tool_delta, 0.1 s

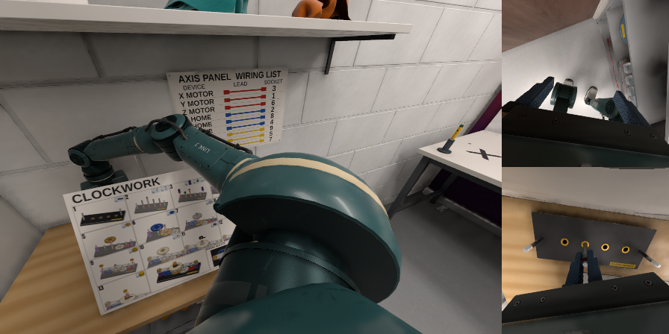R -449 451 419, 0 100 0, 73 0 68, 9. L -284 648 -115, -8 99 8, 18 -7 98, 110. Base. Head -72 34. Camera 1313, 0 57 82, 100 0 0

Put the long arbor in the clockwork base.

R500500503500500500491 L500500500 E501500
